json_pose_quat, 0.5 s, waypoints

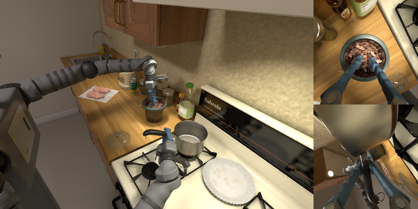R 660 -107 151, 45 89 -7, -29 8 -95, 11. L 728 194 133, 11 -8 -99, -58 -82 0, 22. Camera 355 -624 704, 36 75 -55, 91 -42 2
{"right": {"position": [0.660, -0.107, 0.151], "rotation": [0.681, -0.677, 0.272, -0.056], "gripper": 0.011}, "left": {"position": [0.728, 0.194, 0.133], "rotation": [0.022, 0.951, -0.301, 0.067], "gripper": 0.022}}

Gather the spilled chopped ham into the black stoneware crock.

{"right": {"position": [0.660, -0.107, 0.153], "rotation": [0.682, -0.678, 0.267, -0.061], "gripper": 0.000}, "left": {"position": [0.728, 0.194, 0.156]}}
